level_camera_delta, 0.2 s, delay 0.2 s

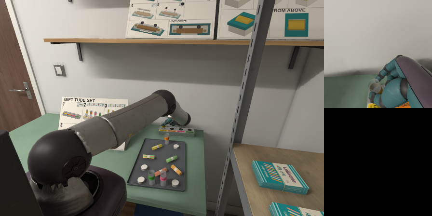R 19 544 987, -70 65 30, 41 1 91, 12, tips 15 27 124, 15 64 125, 7 44 67, -10 41 59, -22 40 53. Base. Camera 612, 0 40 92, 100 -1 0

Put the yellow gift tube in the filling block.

R500501500500500500504t500497500i500504500m500500500r500500500l501500501 B500500500
